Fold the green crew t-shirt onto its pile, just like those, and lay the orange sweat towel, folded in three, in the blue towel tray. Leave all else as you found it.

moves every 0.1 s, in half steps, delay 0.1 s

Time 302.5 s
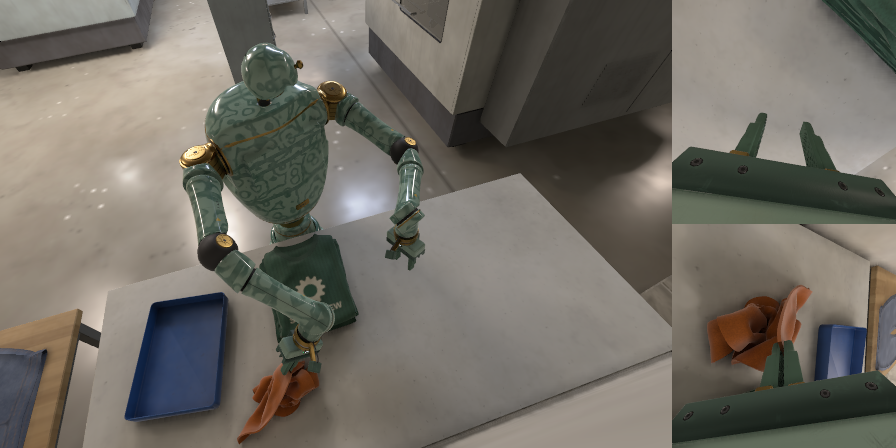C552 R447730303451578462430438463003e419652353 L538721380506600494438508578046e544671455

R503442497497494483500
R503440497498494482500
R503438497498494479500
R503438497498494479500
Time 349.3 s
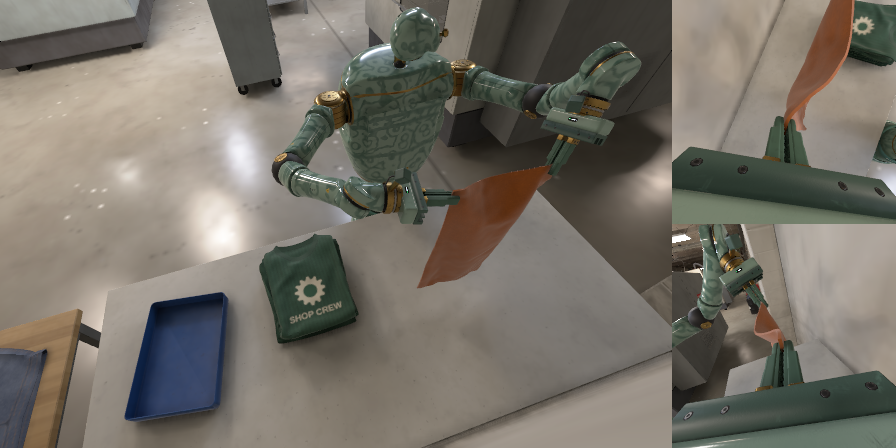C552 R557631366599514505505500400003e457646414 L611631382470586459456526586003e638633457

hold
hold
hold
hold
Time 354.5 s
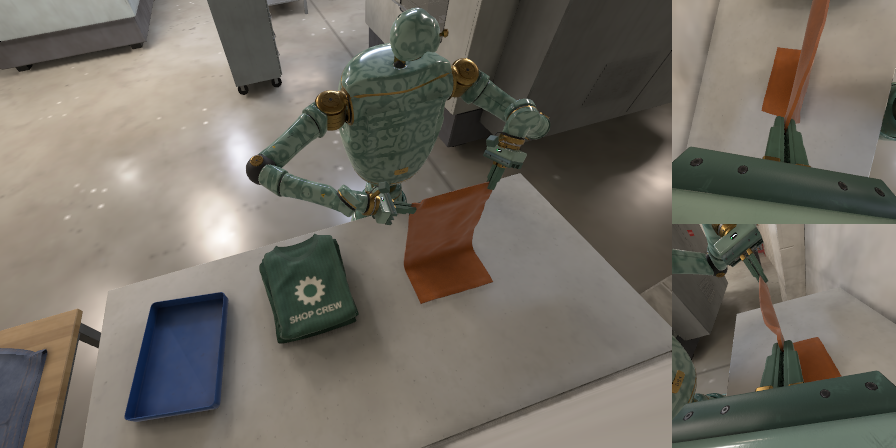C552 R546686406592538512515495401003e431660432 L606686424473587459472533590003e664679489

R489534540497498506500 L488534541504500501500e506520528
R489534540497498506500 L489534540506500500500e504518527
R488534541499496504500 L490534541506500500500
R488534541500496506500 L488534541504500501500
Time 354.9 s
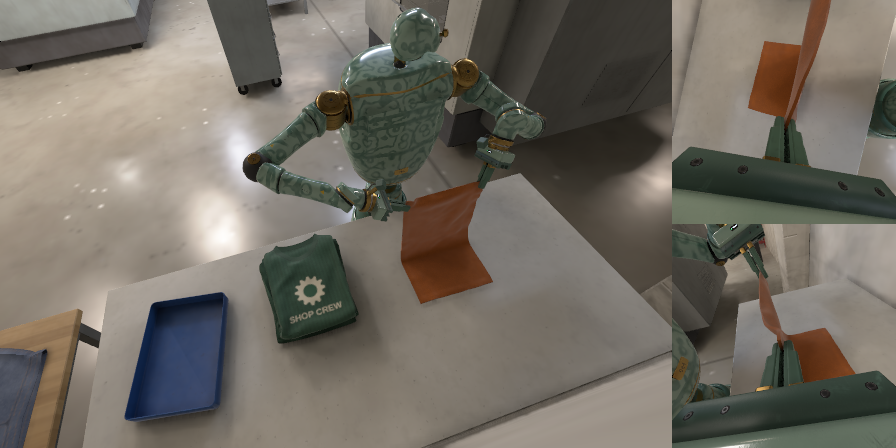C552 R544694415590542513517494402003e428660435 L603694433473588462472531591003e665683495

R488532538499498507500 L489532540504500501500
R493520524 L493520524
R497506509 L497506509
hold
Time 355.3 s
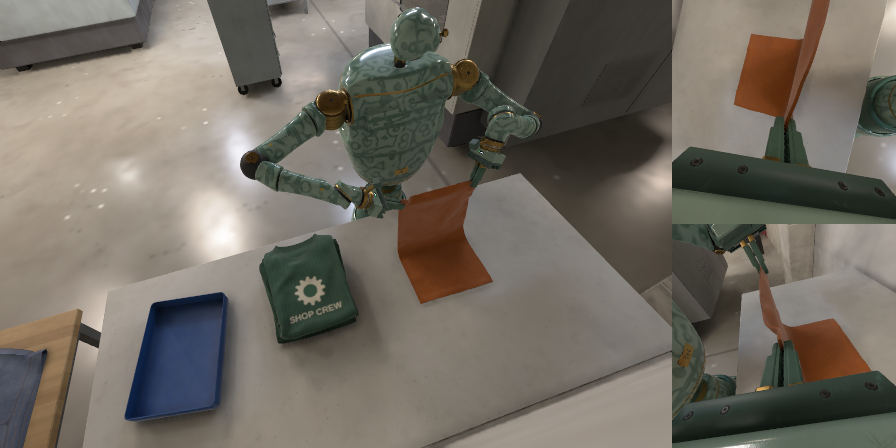C552 R541700422588545514518494402003e426660438 L601700440472589464471528592003e666686501

hold
hold
hold
R501500501
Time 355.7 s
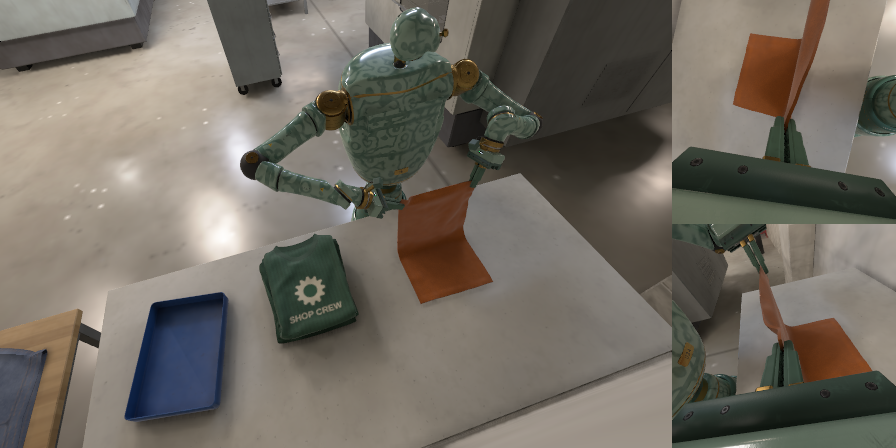C552 R541700422588546514519494402003e426660438 L601700440472589464472528592003e666686501

L503500500
hold
hold
hold
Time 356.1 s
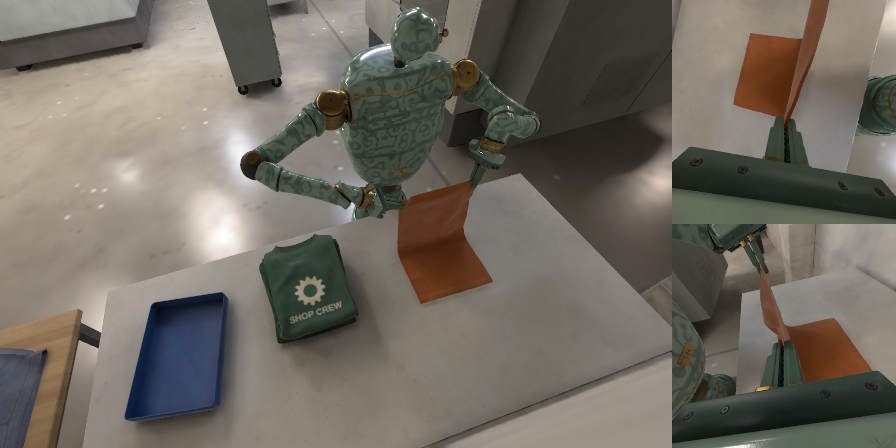C552 R541700422588546514519494402003e426661437 L601700440472589464472528592003e666686501

hold
hold
hold
hold
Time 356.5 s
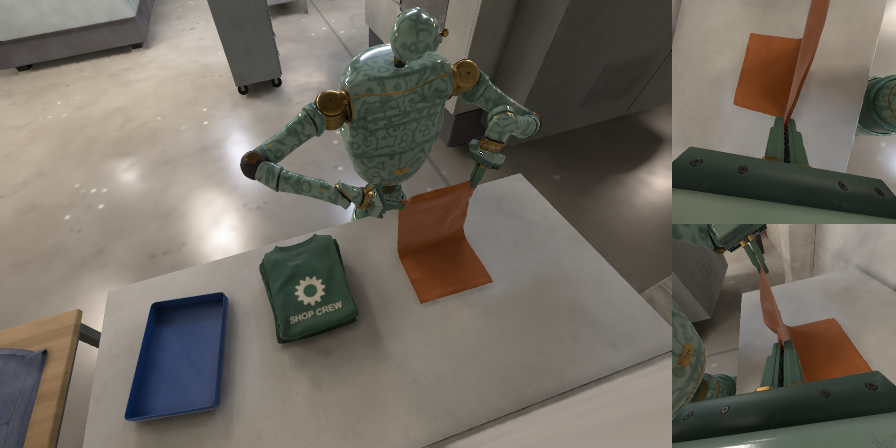C552 R541700422588546514519494402003e426661437 L601700440472589464472528592003e666686501

hold
hold
R496516518507502504500 L496514518504500501500
R490532535516506507500 L490530535509500503500
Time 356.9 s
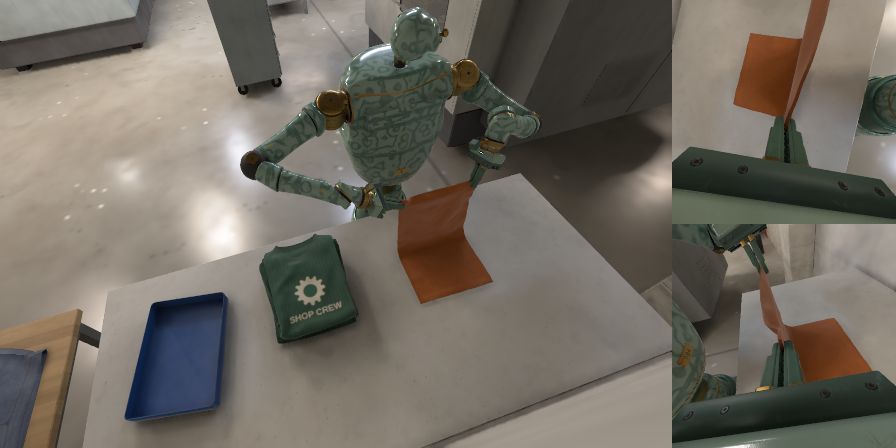C552 R541700422588546514519494402003e426661437 L601700440472589464472528592003e666686501

R489536543517506508500 L489536540510500504500
R490536538518506510500 L489536534510500501500e496522524
R492536531518506510500 L492536528510500501500
R492536528518506510500 L492536526509502503500
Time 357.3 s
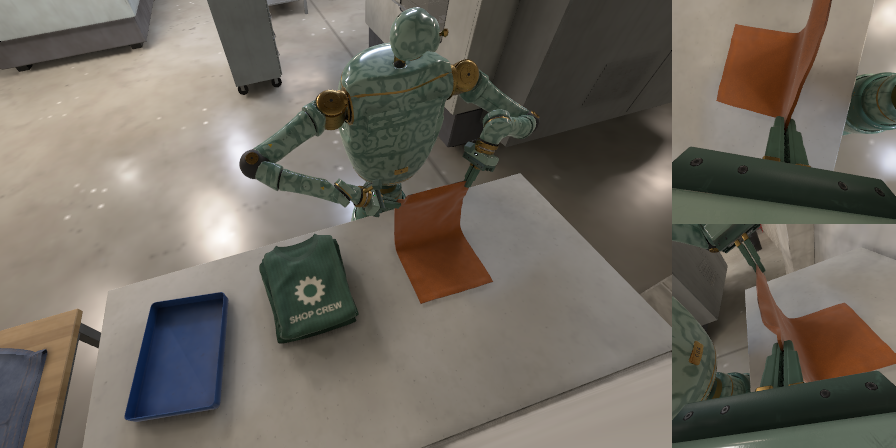C552 R539707430586549515514507401003e425661439 L599707447470590470471522593003e665689506

R492532526518506510500e503500497 L493534524509502503500
R495532523518508510500e501500496 L495532523509500503500
R496530518518508510500e506504494 L496530516510500501500
R496530516521506510500e503506494 L496530513510500501500
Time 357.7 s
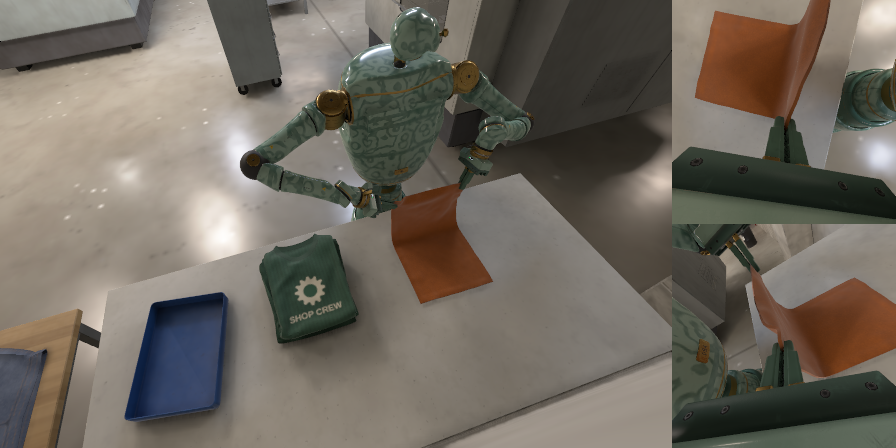C552 R538715435583553518508520402003e425662439 L598714452468592476471515595003e664692511

R496530510518506510500e508506491 L497528511509500503500
R497530509518508510500 L499528510509500503500
R499526507518508510500 L499526507509500503500
R499526504518508510500 L499526504509500503500
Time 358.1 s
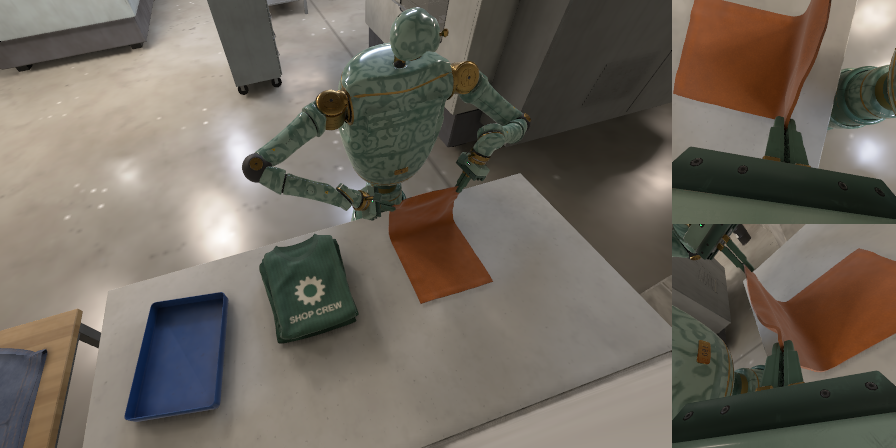C552 R537721438580556521501534406003e427663437 L597721455466592482471508595003e663695514

R500524500518510510500 L500524500511500503500
R501522496518512513500 L501524496513500504500
R503520489518514513500 L503520489514498506500
R504520482518516513500 L503520483516498504500
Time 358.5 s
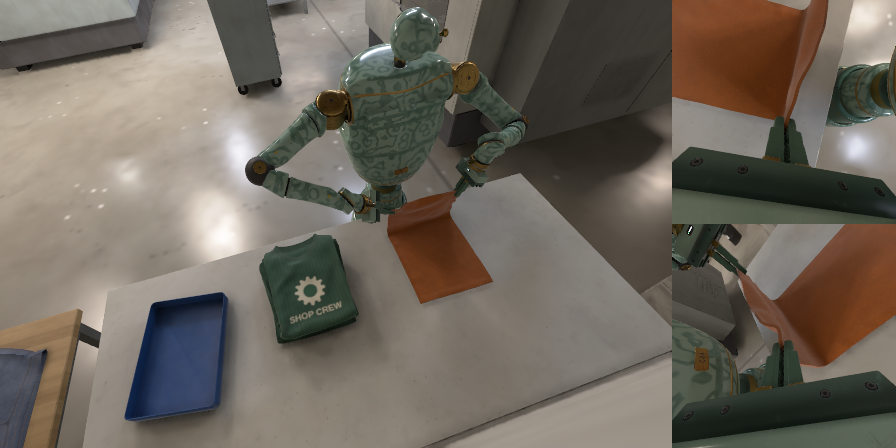C552 R537727438577559524491547412003e429665435 L597726455464593489471500596003e662696513

R505518477518516513500 L505518477516500504500
R507518473518514513500 L507518473514500506500
R508518472518514513500 L508516472514500506500
R508516472517516511500 L508518472514500503500
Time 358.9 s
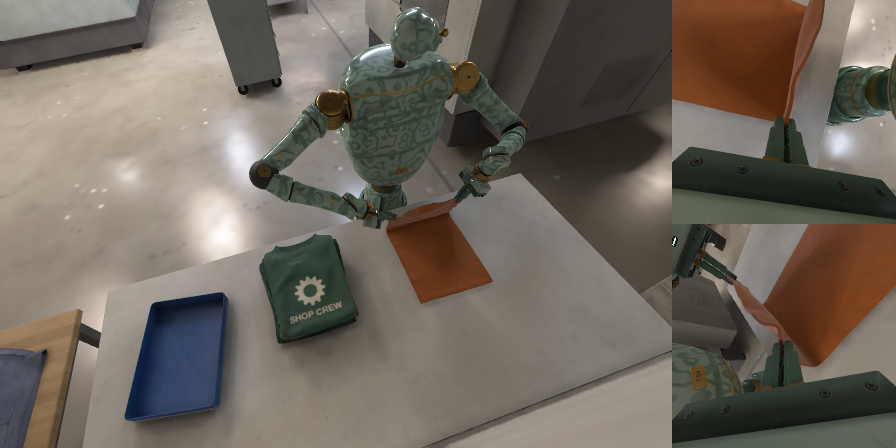C552 R538731433574563524477557421003e433666432 L598731450461592500471488595003e660697508

R507518470516516513500 L508520472514500503500
R505520472517516514500 L507520473514500506500e481510470
R507522476517516511500 L507520476513500504500
R507524476513516510500 L507522476513500504500
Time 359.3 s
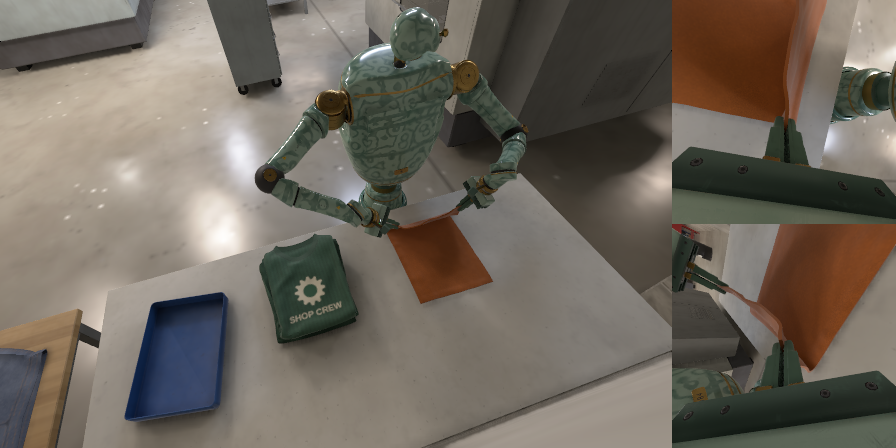C552 R540735427571567524463564432003e438667428 L600735444458590510472476593003e657698501

R507526476511516508500 L505526477513500504500
R507528476511516508500 L505526477513498504500
R507528476513516507500 L505526477513498501500
R505526477511514508500 L507526476513500501500
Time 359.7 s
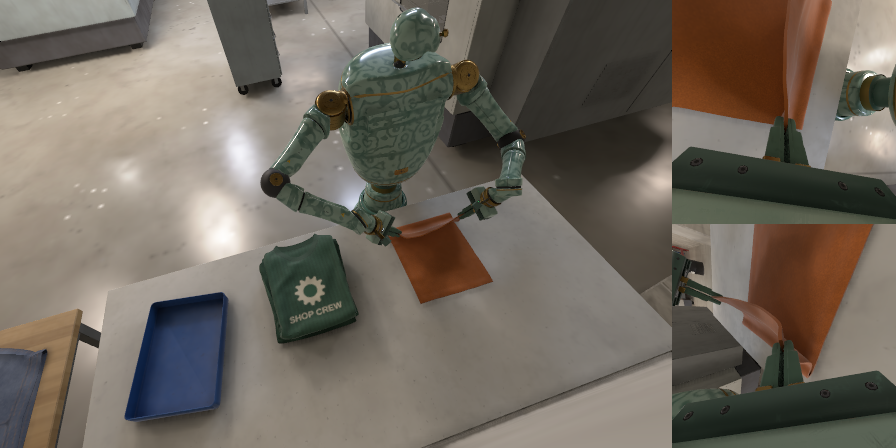C552 R542741422569569522451567444003e442670425 L601741439454587519473466590003e653699495

R505526477511514508500 L508526477513500504500
R505526477513516510500 L506526480513500504500
R504526479511516508500e523504489 L506524480511500503500
R506524480510514507500 L504522482509500503500
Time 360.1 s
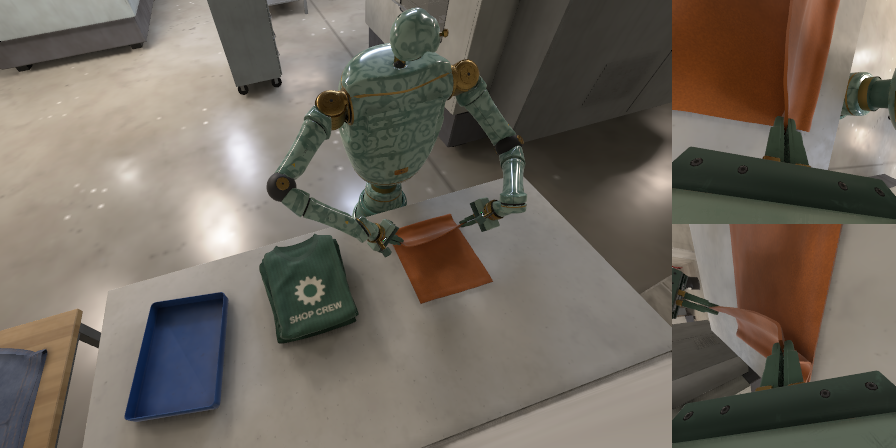C552 R543747417567571522441568456003e446672423 L603746434452583528474456586003e649699488

R506522480509512506500 L506520483509500503500
R506520483509512506500 L504520484509500503500
R503520483509512506500 L504520482507500501500
R504520484509512506500 L503520483507498501500
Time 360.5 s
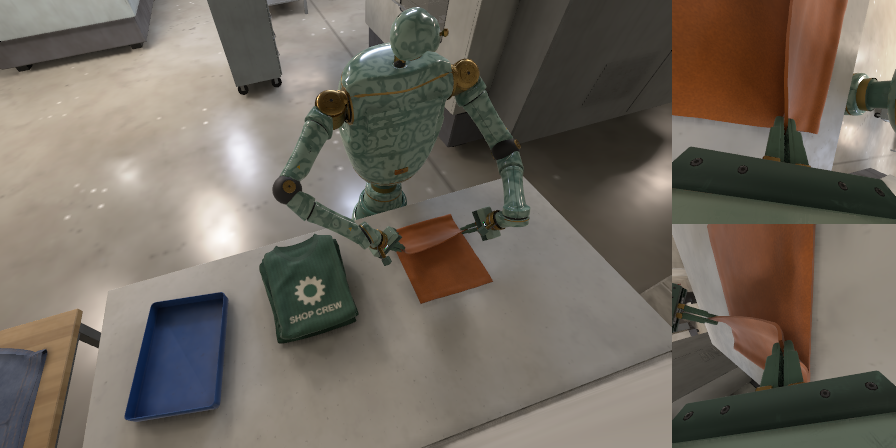C552 R544752413565573521435568467003e450674422 L604751429450580534475450583003e644699482

R506518483509512506500 L504518484510500501500
R504516484507512504500 L504516487507500501500
R501510490504508504500 L501510493504500501500
R501502499501504501500
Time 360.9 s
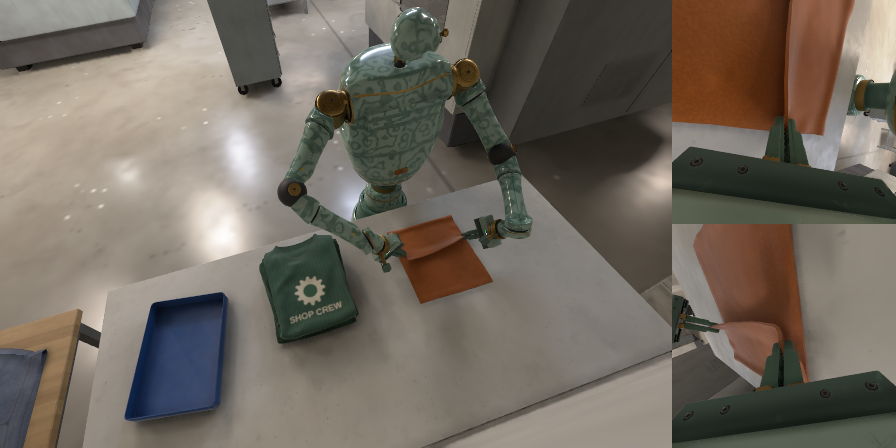C552 R545756409564574520430567477003e454676421 L605755426449577538476444579003e638698476

hold
hold
hold
R501498501500498500510 L500496503500500500510
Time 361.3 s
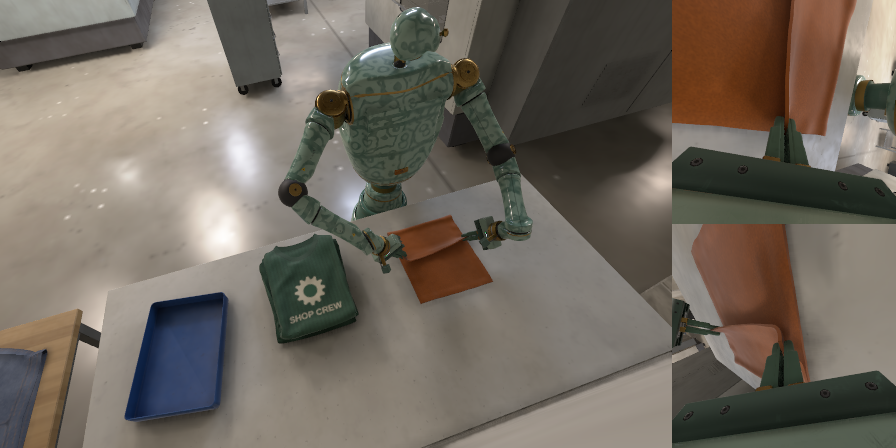C552 R546756409564574519429567478003e454676421 L605756426449577539476444579003e637698475

R503496503500500500515 L499496507500500500515
R506494503500500500500 L497494509
R506492503 L497494509
hold
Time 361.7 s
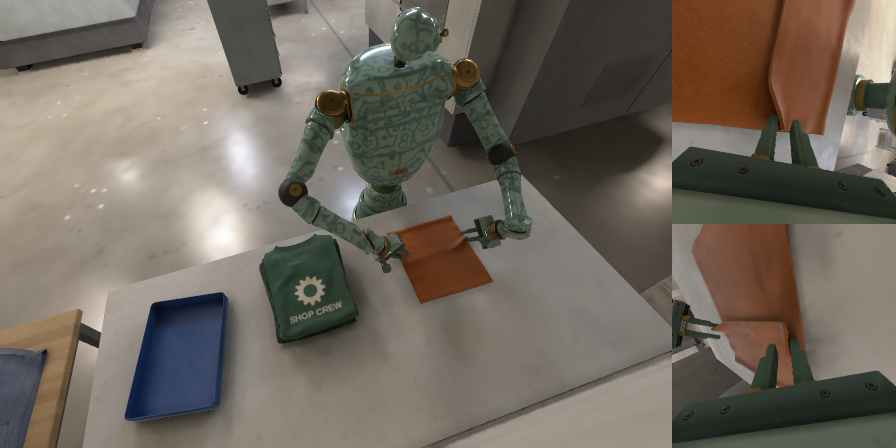C552 R546756409564574519429567478018e455676420 L604755427449577539476444579018e638698476

R500496500 L501498501
R490496496 L510494490
R479492490 L518490479
R472490489 L521490473
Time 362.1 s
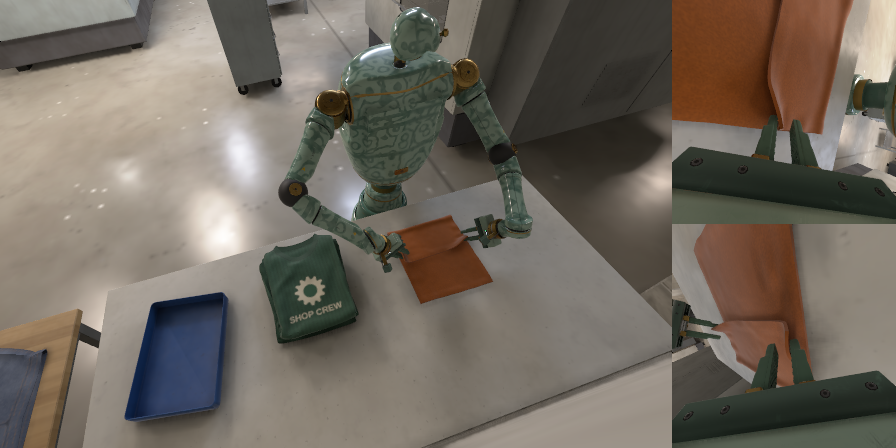C552 R546755409564574519429567478018e454675420 L605754426449576539476444579018e639697476

R472488486500500500504 L520490474500500500504
R479480485 L517482480
R484470482500500500506 L511474486499500499504
R489466480 L510470490
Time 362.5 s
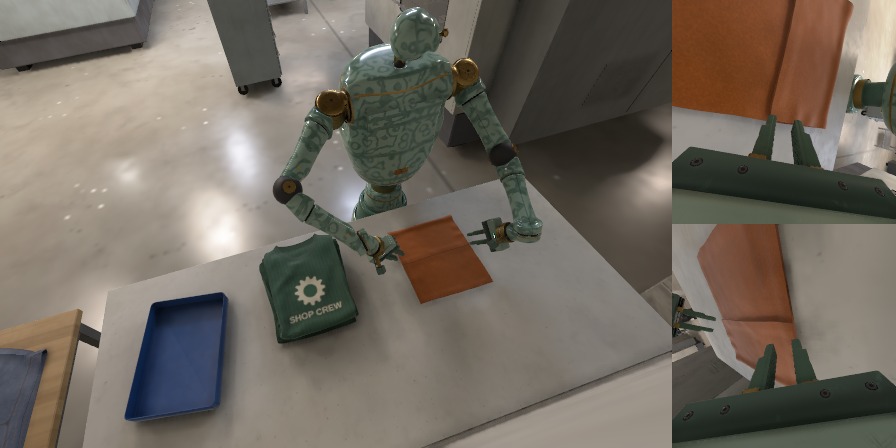C552 R540752405564574519429567478022e450673422 L609752421448576539476443579022e636693470

R489470480 L510472490
R493480487 L506482494
hold
hold
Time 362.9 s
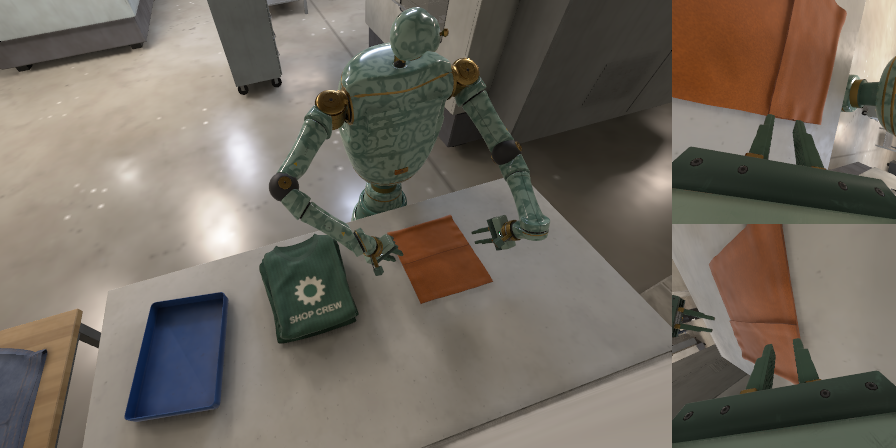C552 R538746402564574519429567478025e448670422 L611746419449577539476444579027e637690469

hold
R503500497497494503500 L500500494499500499500
R506500491494486503500 L500498489496500496500
R508498489492482503500 L501498487494502494500
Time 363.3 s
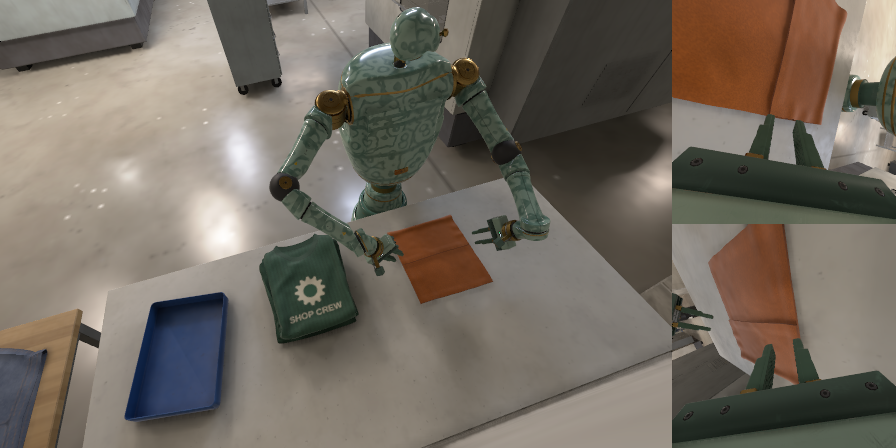C552 R539746401563575520429566475025e449670421 L611746418450577538476445580027e637690469

R510498487490482504503 L501498487494502492500
R510500487490480507500 L501500484493502490500
R511500486489476509500 L500498483491502492503
R511498483487474507500 L501498482491502492500
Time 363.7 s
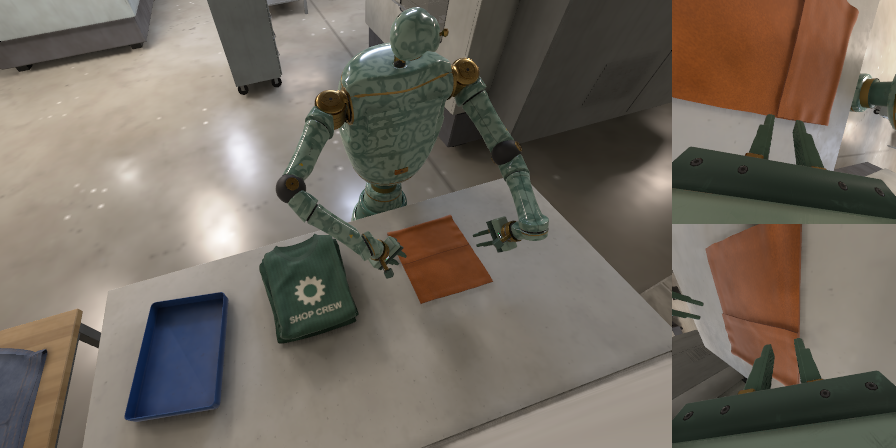C552 R541746398557579524432561460028e454669418 L612746415455582535474450583027e636689467

R511498483487474507500 L501498479491502492500
R513498482486472509500 L501498479490504490500
R513500482486472509503 L501498479491504489500
R514498480483470509500 L503498477491502489500
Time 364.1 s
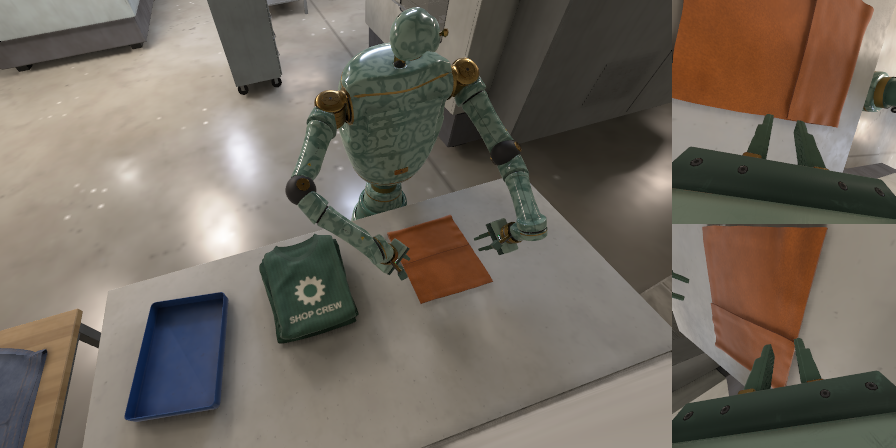C552 R543746394547584527439553441028e462667415 L612746410461587530472458586030e635688466

R514498480483470509500 L501498476490502490503
R514498477485468510500 L501498476489502489500
R513500479485468510500 L503498477490504487500
R514498477483468509500 L501498476490504487500
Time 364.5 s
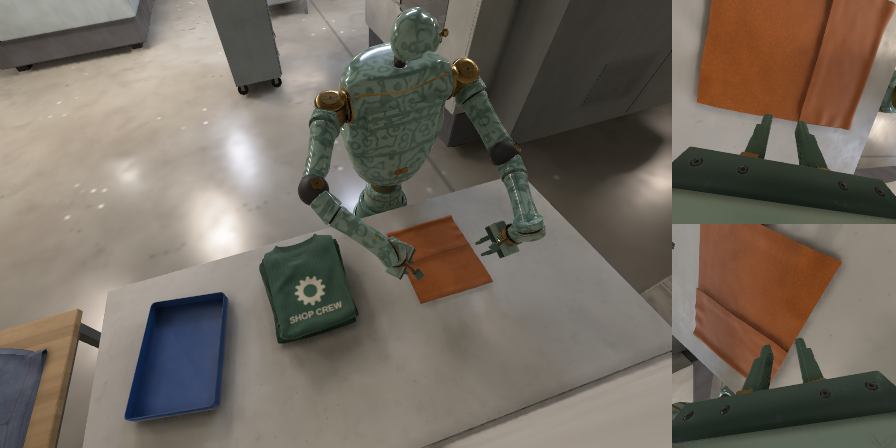C552 R546746389535590526452541423031e472665412 L613746405469592525471466589033e633686464

R514498477483468509503 L500498475489502489500
R515498476485468510500 L503496475489502489500
R515496476485470510500 L504496476489504489503
R514498477483470509500 L501498476490504487500
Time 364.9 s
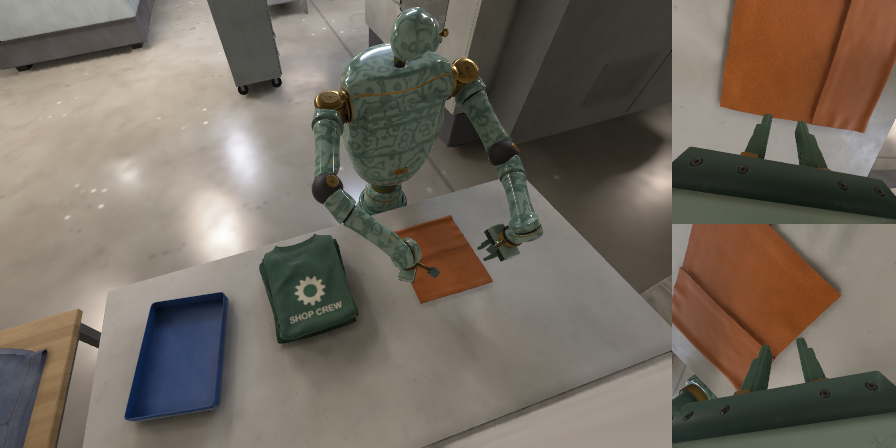C552 R550746384523595523470529409034e483663410 L613745399478596518470475592033e631685462

R514498477484468507500 L500498477490502487500
R514498477486470509500 L501496476489502489500
R514498477485472510503 L503496477490502490500
R514498477484472507500 L501496479490504490500
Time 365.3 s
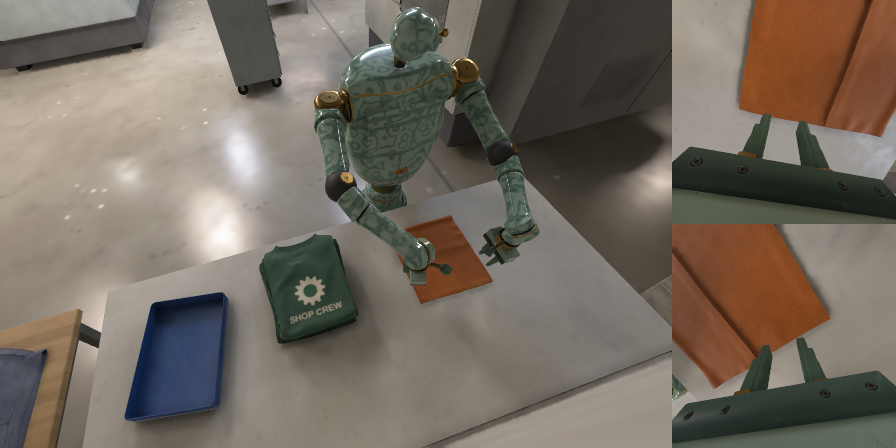C552 R553746379513598516490518402034e493661410 L613745394486598511471485594036e629684460

R513498479484472507500 L501496479490504490503
R511496480487474507500 L501498479493502490500
R513496482487476507500 L501498482493502490500
R511498483489478506500 L501496484491502492500
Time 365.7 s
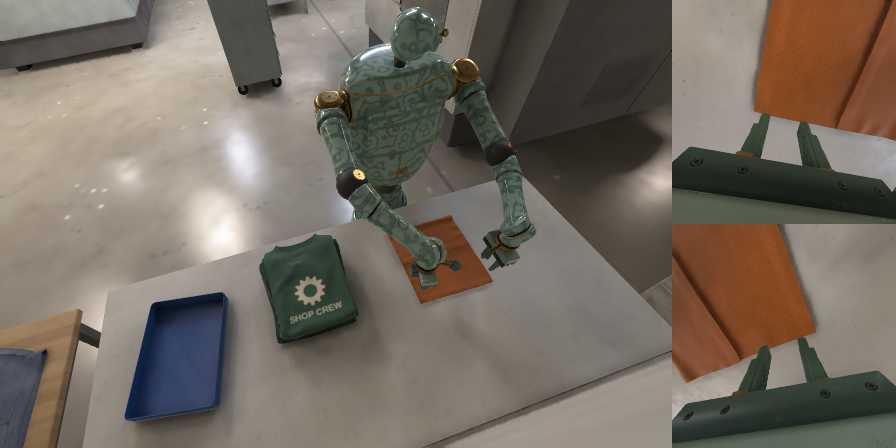C552 R555745374505600508510508401037e501661411 L614745389494600506472492596039e626682458

R510498484489480506503 L501496484493502493500
R508498486490482504500 L500498486494502494500
R507498487493486504500 L500498489494502494500
R504498493494492503500 L501498493
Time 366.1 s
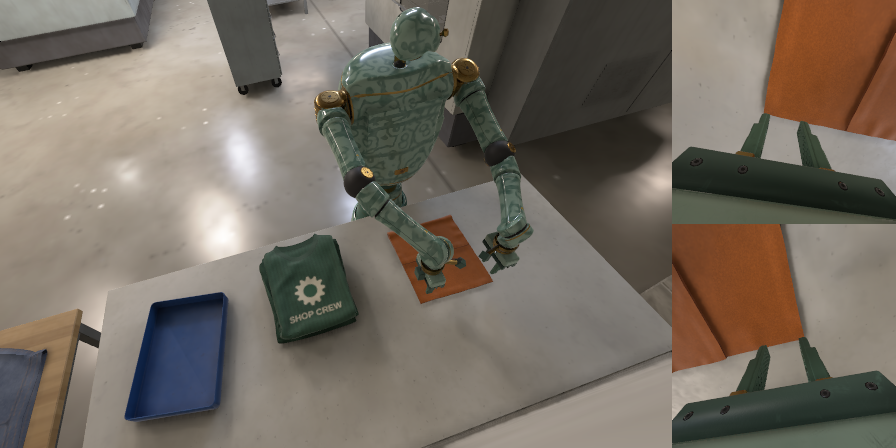C552 R557745370501600501524501403040e506660412 L614744386499600501473498596039e625681457

hold
hold
R499498501500500500500
hold
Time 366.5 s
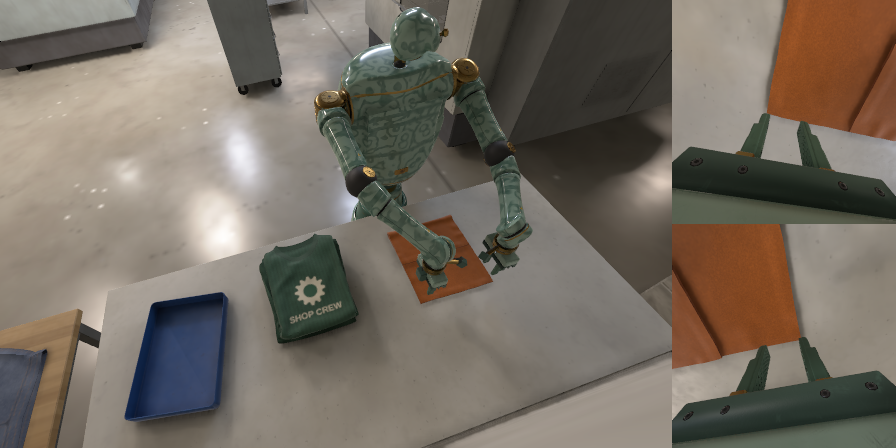C552 R558745370500600500527500404040e507660413 L614744385500600500474500596039e624681457

R500500500
R500506500 L500506503e497514503
R499520501e499520496 L499520501e494538503
R499538501e496534490 L499538501e493558501
R500546500e494544489 L500548500e494564500
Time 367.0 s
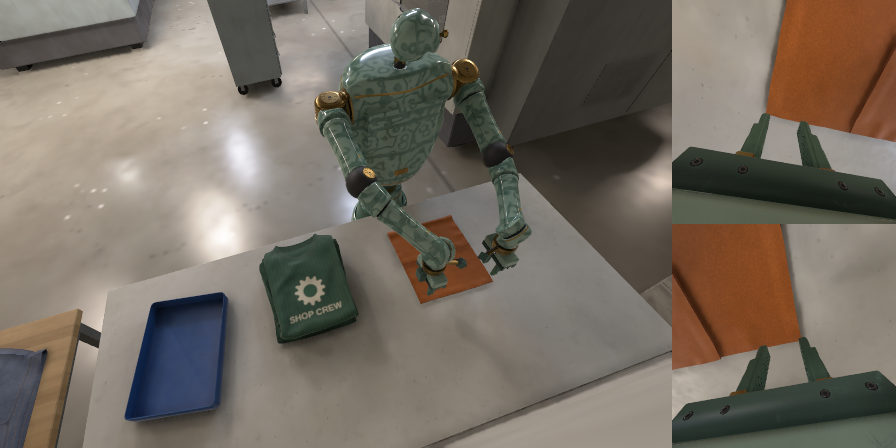C552 R558747370500600500527500404040e507662413 L614746386500600500474500596039e624684457

R500542500e493542487 L500544500e497562500
R500530500e490532485 L499530501e500558500
Re489516486 L501512501e503548500
L501502501e500524500
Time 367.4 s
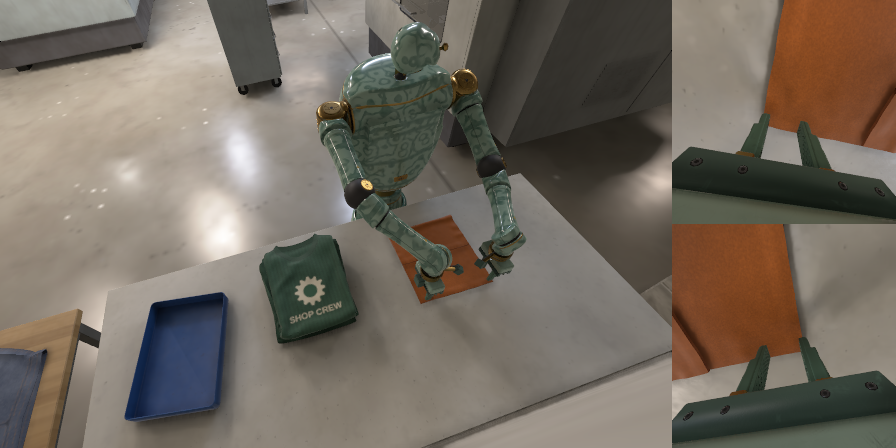C552 R558756370500600500527500404040e506671410 L614755385499600500474500596039e623698458

hold
hold
hold
R497508497 L501506499500498500500
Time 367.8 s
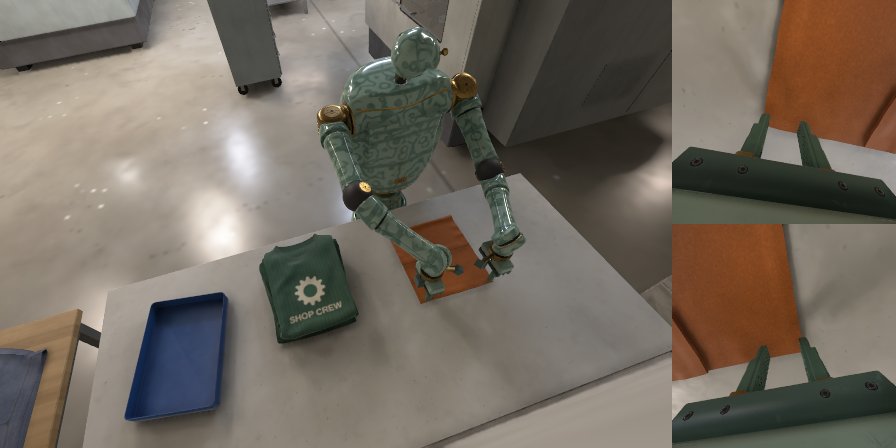C552 R558756370500600500527500404040e505671409 L614755386500600500474500596039e623701458

R496512493 L506510497
R494514492500498500500 L506510497
R494512492 L506510497501498499500
R496510496 L504510499
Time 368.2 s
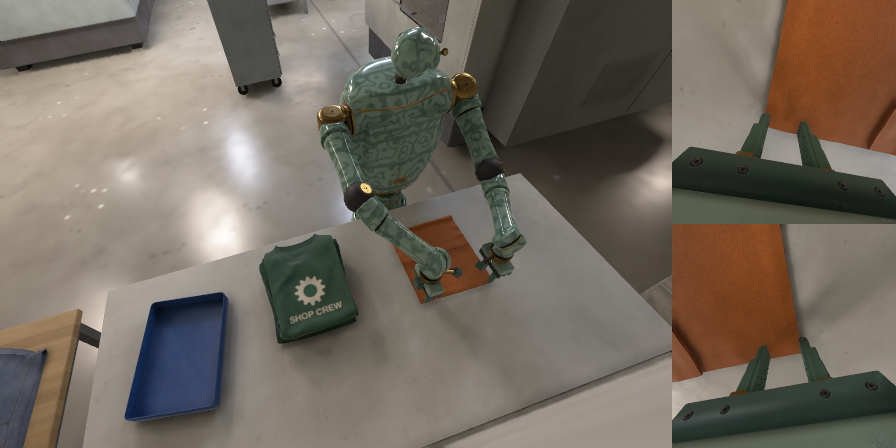C552 R557758368500600500527500404040e506673409 L615757385500600500473500596039e623700457

R499508499 L500508500
R500508500 L499508501
R501508501500500500500 L499510501
R501508501 L501508501
